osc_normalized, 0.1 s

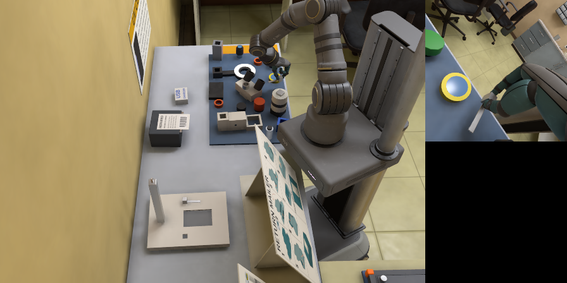R -10 -361 66, 0 0 -100, -98 19 0, 1, tips 13 30 104, 13 51 105, 6 37 54. Base. Camera 792 702 1225, -27 -59 -76, -89 45 -3

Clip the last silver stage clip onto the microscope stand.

[0.076, 0.006, 0.115, 0.000, 0.001, 0.085, 0.99, 0.000, 0.000, 0.000, 0.000, 0.000, 0.000, 0.000, 0.000, 0.000, 0.000, 0.000, 0.000]
